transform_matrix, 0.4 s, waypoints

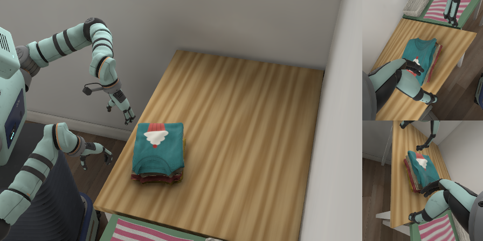R 463 -180 156, -8 -7 -99, 86 49 -10, 56, tips 13 5 104, 18 74 106, 3 74 105. L 508 18 177, -32 16 -93, -83 42 36, 65, tips 12 0 104, 18 -78 105, 3 -78 105. Base. Camera 861 -998 1211, -9 69 -72, 100 6 -7
right matrix: -0.499 0.863 -0.082 0.463 0.867 0.494 -0.067 -0.180 -0.018 -0.105 -0.994 0.156; gripper: 0.056; thumb: 0.013 0.005 0.104; index: 0.018 0.074 0.106; middle: 0.003 0.074 0.105
left matrix: -0.454 -0.832 -0.319 0.508 -0.891 0.423 0.164 0.018 -0.001 0.359 -0.933 0.177; gripper: 0.065; thumb: 0.012 0.000 0.104; index: 0.018 -0.078 0.105; middle: 0.003 -0.078 0.105
base: 0.000 0.000 0.000

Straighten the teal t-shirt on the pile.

right matrix: -0.416 0.905 -0.095 0.461 0.910 0.413 -0.046 -0.185 -0.002 -0.105 -0.994 0.158; gripper: 0.061; thumb: 0.013 0.003 0.104; index: 0.018 0.076 0.106; middle: 0.003 0.076 0.105
left matrix: -0.445 -0.841 -0.306 0.501 -0.895 0.417 0.157 0.021 -0.004 0.344 -0.939 0.177; thumb: 0.013 -0.001 0.105; index: 0.018 -0.077 0.105
